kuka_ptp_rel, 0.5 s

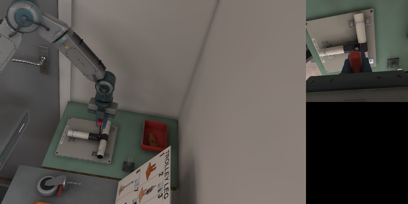R joints -47 30 -30 111 21 44 97, 491 181 109, 0 0 -100, 100 -3 0, 17. Torso joints 499. Base. Camera 623 -705 1041, 5 76 -65, 98 10 19

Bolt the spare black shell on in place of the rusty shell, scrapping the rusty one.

PTP_REL {A1 10.67, A2 -2.48, A3 13.59, A4 0.77, A5 -9.67, A6 -1.96, A7 -46.04}
GRIP(0.4)
